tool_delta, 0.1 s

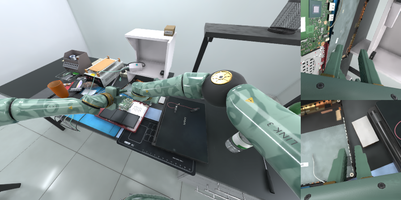R 25 456 433, 33 79 52, 85 0 -53, 15. L -150 404 421, 40 47 78, 17 -88 45, 28. Camera 503, 0 73 68, 100 0 0

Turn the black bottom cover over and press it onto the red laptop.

R500500500 L497503501492492509500
